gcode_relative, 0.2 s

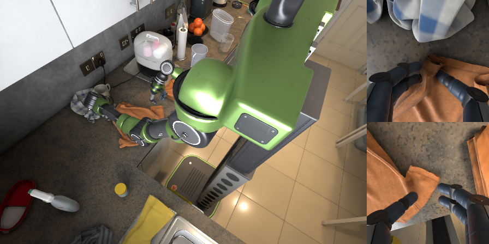R 463 -90 1002, 0 0 -100, -26 -97 0, 31, tips 0 -25 146, 12 24 147, -12 24 147. L 658 134 931, 4 0 -100, 17 -99 0, 22, tips 0 20 145, 12 -18 146, -12 -19 146. Base. Camera 3 482 1903, 23 -49 -84, -84 -54 9

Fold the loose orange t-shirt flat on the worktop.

T1 G91 G1 X0.0 Y0.0 Z0.0 A0.0 B0.0 C0.0 S32.0
T2 G91 G1 X-3.8 Y3.0 Z17.1 A0.0 B0.0 C0.0 S21.5
